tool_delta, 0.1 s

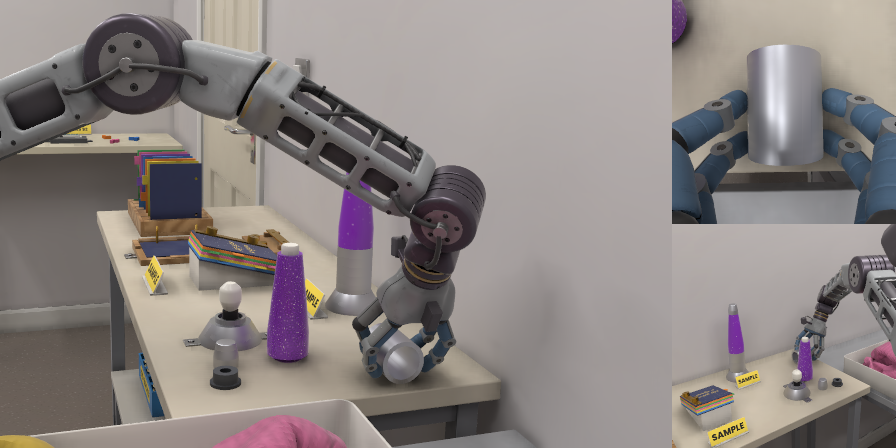R 94 407 1028, -16 88 44, 94 0 34, 52, tips 19 -33 146, 18 35 146, -18 35 146, -18 -33 146. Camera 439, 1 22 98, 100 -4 0

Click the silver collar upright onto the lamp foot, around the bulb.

R500500501500500500508t500494500i500504500m500504500r500493500
